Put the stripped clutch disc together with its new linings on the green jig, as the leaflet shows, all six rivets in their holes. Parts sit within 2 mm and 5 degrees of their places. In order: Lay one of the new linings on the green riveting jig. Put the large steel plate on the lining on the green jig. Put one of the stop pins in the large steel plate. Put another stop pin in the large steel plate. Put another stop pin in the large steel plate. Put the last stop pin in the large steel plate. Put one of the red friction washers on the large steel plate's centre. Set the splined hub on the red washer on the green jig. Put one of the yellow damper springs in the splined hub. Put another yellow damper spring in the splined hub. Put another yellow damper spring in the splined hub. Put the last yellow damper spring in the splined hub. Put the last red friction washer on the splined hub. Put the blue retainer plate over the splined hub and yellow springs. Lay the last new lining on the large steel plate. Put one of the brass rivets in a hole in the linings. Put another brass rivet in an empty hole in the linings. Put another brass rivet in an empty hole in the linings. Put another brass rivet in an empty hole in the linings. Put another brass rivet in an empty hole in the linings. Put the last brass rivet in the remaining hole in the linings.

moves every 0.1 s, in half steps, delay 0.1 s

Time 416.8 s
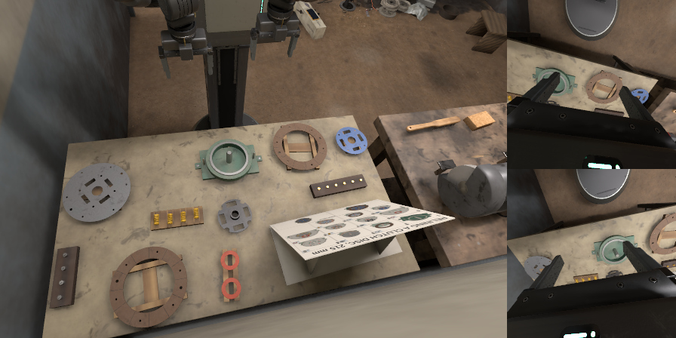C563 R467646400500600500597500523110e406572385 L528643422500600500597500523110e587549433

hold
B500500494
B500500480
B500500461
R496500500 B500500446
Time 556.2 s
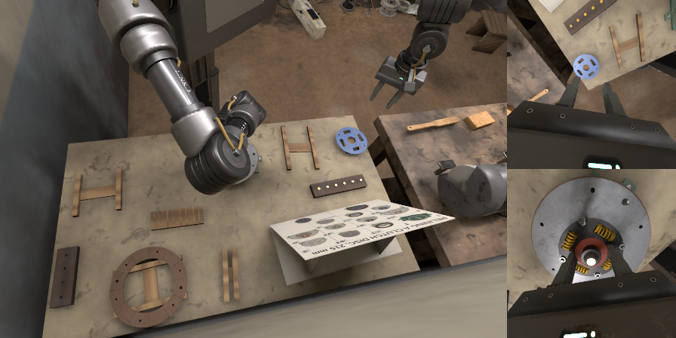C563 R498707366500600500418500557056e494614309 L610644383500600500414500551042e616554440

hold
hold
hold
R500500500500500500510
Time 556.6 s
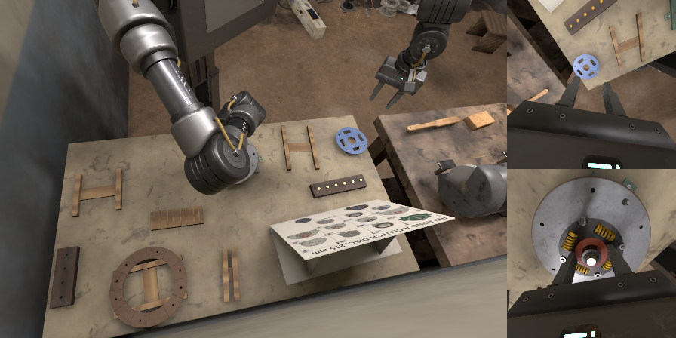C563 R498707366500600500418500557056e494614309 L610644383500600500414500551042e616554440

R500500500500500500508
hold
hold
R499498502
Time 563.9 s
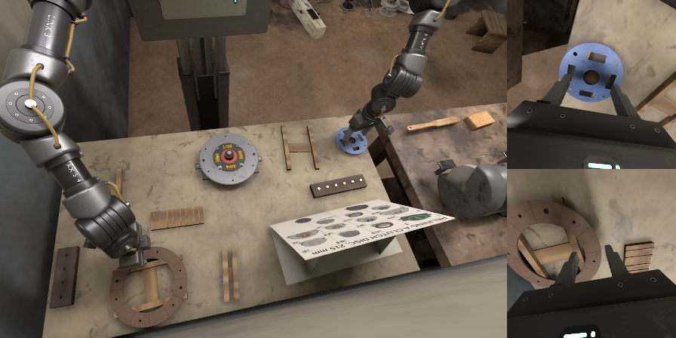C563 R438707281500600500475500597049e410602324 L620709396501600500407500464075e633592435

L500528500500502500500
L500522500
L500514500500500500500
L500506500
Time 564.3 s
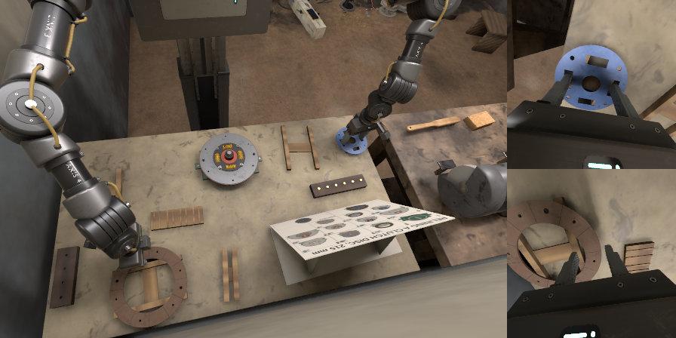C563 R438708281500600500475500597049e410602324 L621714395501600500406500465075e632595432

hold
hold
L500502500500500500460
L500502500500500500460
L500500500500500500460
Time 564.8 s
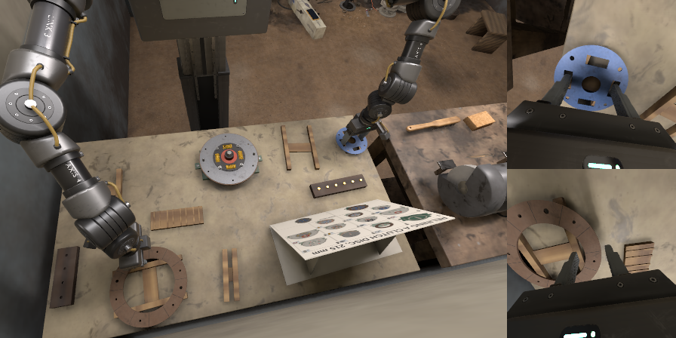C563 R438707281500600500475500597049e410603324 L621715396500600500406500465071e632596432

L500502500500500500490
L500502500500500500490
L500502500500500500490
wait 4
L500490500
L500476500
L500450500
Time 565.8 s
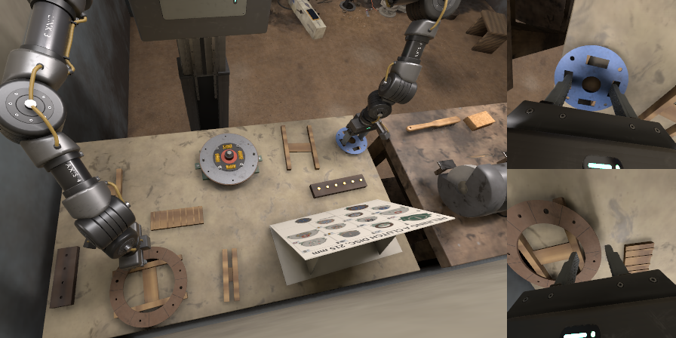C563 R438708281500600500475500597049e410603324 L621714396500600500406500465069e632596432

L494432499
L465420492500502500500
L433424485
L402444475502504500500
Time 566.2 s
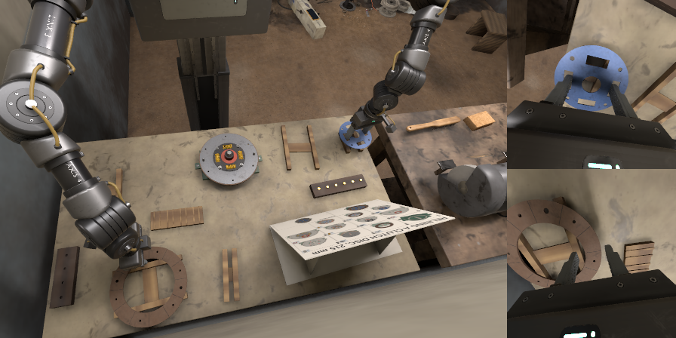C563 R438707281500600500475500597049e410602324 L618702395500600499406500465069e633590438

L385468470502506500500
L377486467502506500500
L375496469500506500500
L374498471500506502500e460520381
